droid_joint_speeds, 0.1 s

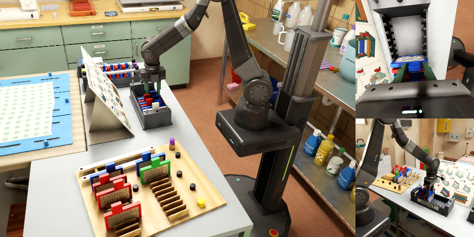R joints 23 34 95 0 51 65, 447 -239 942, 0 0 -100, -100 -2 0, 42. Torso joints 467. Base. Camera 730 931 1630, -27 -78 -57, -95 31 3

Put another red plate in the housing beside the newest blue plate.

[0.00, -0.03, -0.03, 0.00, 0.06, 0.00, 0.62, 0.001, 0.000, 0.000, 0.00]
